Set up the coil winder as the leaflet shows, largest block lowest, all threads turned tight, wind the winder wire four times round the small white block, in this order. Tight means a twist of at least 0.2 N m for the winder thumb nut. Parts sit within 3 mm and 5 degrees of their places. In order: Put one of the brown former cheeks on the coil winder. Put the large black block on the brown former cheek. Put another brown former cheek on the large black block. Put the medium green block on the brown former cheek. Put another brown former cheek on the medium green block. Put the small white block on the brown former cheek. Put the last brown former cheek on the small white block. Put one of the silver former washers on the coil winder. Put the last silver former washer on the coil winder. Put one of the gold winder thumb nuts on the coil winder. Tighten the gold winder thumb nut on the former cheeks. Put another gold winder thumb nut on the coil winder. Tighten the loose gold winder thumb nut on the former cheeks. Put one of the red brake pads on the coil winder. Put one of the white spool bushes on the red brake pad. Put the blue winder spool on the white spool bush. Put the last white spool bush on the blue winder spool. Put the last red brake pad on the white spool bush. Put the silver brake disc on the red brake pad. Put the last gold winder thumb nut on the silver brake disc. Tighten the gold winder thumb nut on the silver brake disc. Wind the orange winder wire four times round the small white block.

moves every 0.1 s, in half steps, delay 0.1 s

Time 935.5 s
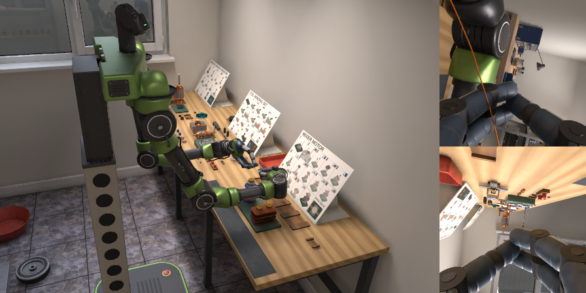C528 R559733632457531585416521450000t500498644i512506646m488506646e487711547 L542698592558516420519402495000t500502644i512496646m488495646e420719637

L511416521482508505500
Rt500506498i500496498m500496498 L515418524482508505500m500514493
Rt500514493i500490495m500490495 L517420525482508505500t500484490
Rt500520488i500484492m500484492 L521422527482510505500
Rm500484492 L524424528480510506500
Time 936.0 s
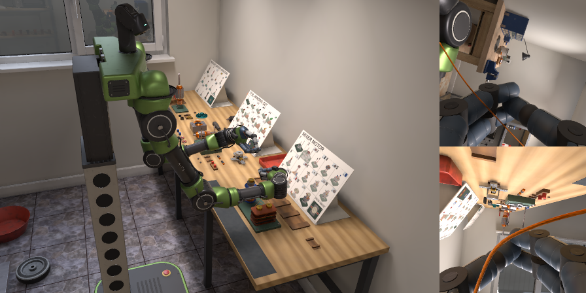C528 R559733632457531585416521450000t500500644i512505646m488506646e487711547 L544681596553507416523403506000t500499642i512497645m488497645e428719638

Ri500484492 L527426531480510506500
Rt500509494i500489495m500489495 L528426533480510506500
Rt500503498i500494498m500495498 L531428533480510506500
Rt500497501i500499500m500500501 L534430534480512506500
Rt500496501i500501500m500502501 L536432535480512506500
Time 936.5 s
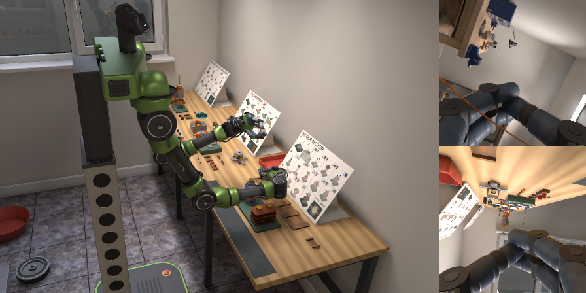C528 R559733632457531585416521450000t500501643i512504646m488505645e487711547 L550666602546498411528405517000t500499642i512497645m488497645e439716640

L536434535480512506500
Rt500503499i500498499m500498499 L533442532482510505500
Rt500512494i500491495m500491495 L526452527486508503500
Rt500519489i500485492m500485492 L516468517
Rt500518489i500485492m500485492 L507482510496502500500
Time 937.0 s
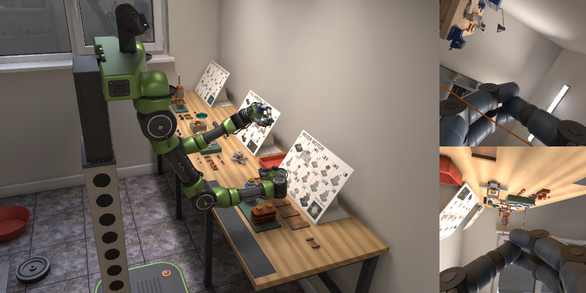C528 R559733632457531585416521450000t500500643i512505646m488505646e487711547 L557654609539488409533410526000t500499642i512497645m488497645e451711643

hold
Ri500485493
Rt500515491
hold
R496494500502500499500 L496490502500498496500
R492488497504500500500 L497472508502494487500
R486480494506502499500 L498448517504490478500
